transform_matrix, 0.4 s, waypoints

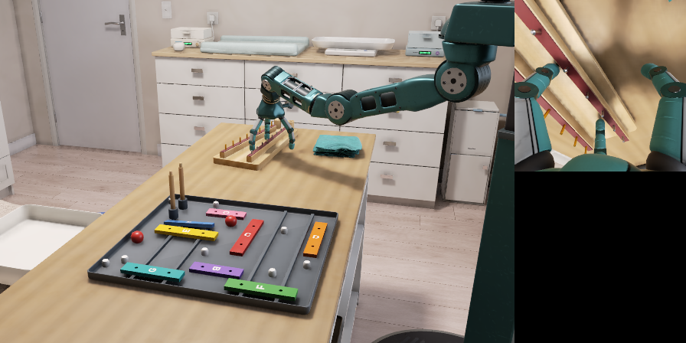R 714 8 825, 0 0 -100, -80 60 0, 134, tips 0 -75 153, 65 38 153, -65 38 153. Base. Camera -476 1222 1366, 67 -65 -35, -70 -72 0
matrix: -0.596 -0.803 -0.003 0.714 -0.803 0.596 -0.003 0.008 0.004 0.000 -1.000 0.825; gripper: 0.134; thumb: 0.000 -0.075 0.153; index: 0.065 0.038 0.153; middle: -0.065 0.038 0.153
base: 0.000 0.000 0.000

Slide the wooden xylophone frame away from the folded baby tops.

matrix: -0.588 -0.809 -0.001 0.708 -0.809 0.588 -0.004 0.006 0.004 -0.001 -1.000 0.818; thumb: 0.000 -0.076 0.153; index: 0.065 0.037 0.153; middle: -0.065 0.037 0.153
